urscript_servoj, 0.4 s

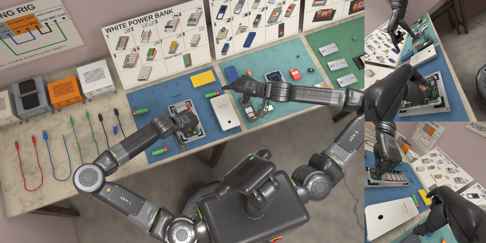R joints 126 64 -120 125 69 -31 35, 484 -160 101, 20 17 -97, 74 62 26, 60, tips 15 -4 125, 15 98 126, 6 44 74, -10 40 66, -21 39 60. L joints 108 45 -106 118 96 -39 -6, 426 53 38, 1 -5 -100, -26 97 -5, 0, tips 16 -37 124, 16 -56 126, 7 -45 63, -10 -43 56, -22 -42 51. Torso joints 186. Base. Camera 55 209 1279, 32 -10 -94, -34 -94 -1
servoj([2.1986, 1.1156, -2.0926, 2.1878, 1.2059, -0.5465, 0.6097]) # right
rq_move(95) # right
set_thumb([0.015, -0.004, 0.125]) # right
set_index([0.015, 0.098, 0.126]) # right
set_middle([0.006, 0.044, 0.074]) # right
set_ring([-0.010, 0.040, 0.066]) # right
set_little([-0.021, 0.039, 0.060]) # right
servoj([1.8816, 0.7906, -1.8464, 2.0514, 1.6675, -0.6796, -0.1075]) # left
rq_move(255) # left
set_thumb([0.016, -0.037, 0.124]) # left
set_index([0.016, -0.056, 0.126]) # left
set_middle([0.007, -0.045, 0.063]) # left
set_ring([-0.010, -0.043, 0.056]) # left
set_little([-0.022, -0.042, 0.051]) # left
set_torso([0.186])
set_base([0.000, 0.000, 0.0000])

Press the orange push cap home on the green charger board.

servoj([2.1988, 1.1137, -2.0928, 2.1847, 1.2094, -0.5456, 0.6070]) # right
set_thumb([0.014, -0.005, 0.124]) # right
set_index([0.015, 0.098, 0.125]) # right
servoj([1.8678, 0.7863, -1.8538, 2.0480, 1.6517, -0.6713, -0.1046]) # left
set_thumb([0.018, -0.053, 0.118]) # left
set_index([0.019, -0.041, 0.120]) # left
set_little([-0.021, -0.041, 0.051]) # left
set_base([0.000, 0.000, 0.0001])
